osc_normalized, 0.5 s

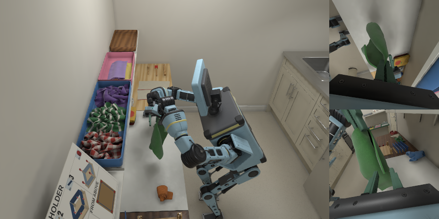R 524 -3 298, 1 92 -40, 100 -2 -1, 31. L 496 78 397, 20 -37 -91, 88 -33 33, 3. Base. Camera 532 1171 1348, -5 -78 -62, -100 5 2

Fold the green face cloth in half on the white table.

[-0.004, 0.110, -0.048, 0.000, 0.000, 0.000, 0.43, 0.000, 0.000, 0.000, 0.000, 0.000, 0.000, 0.92, 0.000, 0.000, 0.000]
